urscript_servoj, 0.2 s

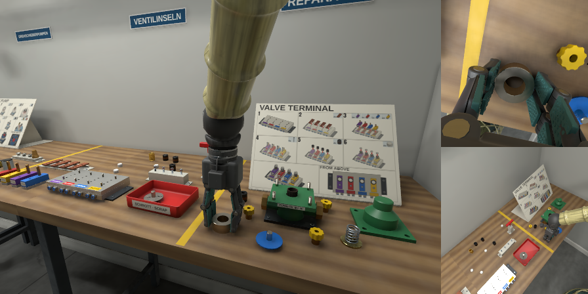R joints 147 3 28 102 -22 -51 26, 708 -5 26, -1 0 -100, 18 -98 0, 50. Torso joints 417. Base. Camera 313 -227 321, 84 48 -26, 50 -87 -1
servoj([2.5577, 0.0515, 0.4865, 1.7734, -0.3805, -0.8987, 0.4556])
rq_move(140)
set_torso([0.417])
set_base([0.000, 0.000, 0.0000])

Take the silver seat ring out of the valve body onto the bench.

servoj([2.5569, 0.0516, 0.4862, 1.7728, -0.3805, -0.8986, 0.4552])
rq_move(108)
set_base([0.000, 0.000, 0.0003])
